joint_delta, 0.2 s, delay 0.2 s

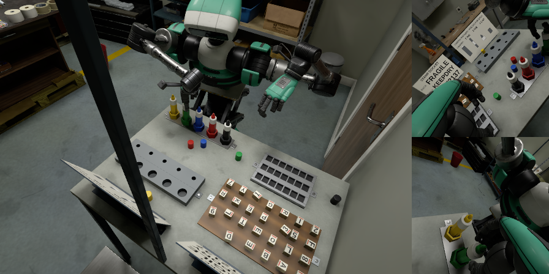R joints 135 5 -104 80 143 -115 -140, 407 9 970, 1 0 -100, -83 -56 0, 36, tips 15 21 125, 24 72 126, 6 72 125, -10 41 66, -22 39 59. L joints 149 97 -88 123 108 -93 8, 386 341 1063, 0 0 -100, -91 42 0, 47, tips 15 -16 125, 24 -78 126, 7 -77 125, -10 -40 66, -21 -39 60. Torso joints 139. Base. Camera 1084 398 1639, -61 -26 -75, -43 90 3

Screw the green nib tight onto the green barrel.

R561467448513495500352499t500500500l501500500 L502500502500501498500499t500499500i500500500m500500500r500500499l500500500 T499 B500500500
